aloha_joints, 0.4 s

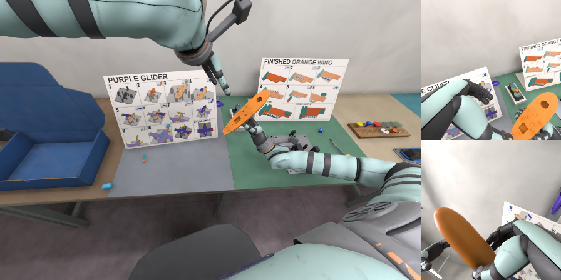R joints 12 72 -44 115 42 62 99, 409 -239 1050, 8 76 65, 100 -6 -5, 39, tips 12 10 105, 18 62 105, 3 61 105. L joints 123 31 -81 95 108 -68 125, 427 -169 1169, -20 -49 -85, -98 7 19, 63, tips 13 -1 104, 18 -77 105, 4 -77 105. Torso joints 256. Base. Head -19 46. Camera 126 -29 1375, 57 -23 -79, -33 -94 4
[2.154, 0.537, -1.420, 1.650, 1.894, -1.195, 2.183, 0.78, 0.013, -0.001, 0.104, 0.018, -0.077, 0.105, 0.004, -0.077, 0.105, 0.217, 1.262, -0.760, 2.011, 0.737, 1.076, 1.730, 0.48, 0.012, 0.010, 0.105, 0.018, 0.062, 0.105, 0.003, 0.061, 0.105, 0.256, 0.000, 0.000, 0.000, -0.335, 0.805]

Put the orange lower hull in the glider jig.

[2.111, 0.424, -1.425, 1.603, 1.768, -1.091, 2.262, 0.79, 0.013, -0.001, 0.104, 0.018, -0.077, 0.105, 0.004, -0.077, 0.105, 0.153, 1.158, -0.713, 2.168, 1.011, 1.005, 1.587, 0.30, 0.014, 0.031, 0.101, 0.017, 0.049, 0.102, 0.003, 0.054, 0.103, 0.256, 0.000, 0.000, 0.000, -0.335, 0.805]
